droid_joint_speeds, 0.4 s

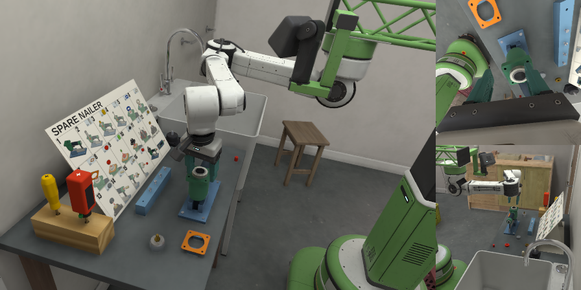R joints 4 94 -91 121 99 -96 -145, 635 307 188, -4 -19 -98, 99 -14 -1, 61. Torso joints 407. Base. Camera 465 900 657, 19 -83 -52, -95 -29 11

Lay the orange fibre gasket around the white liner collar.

[-0.34, -0.31, -0.22, -0.19, -0.54, 0.27, -0.08, 0.13, 0.011, 0.000, 0.000, 0.000]
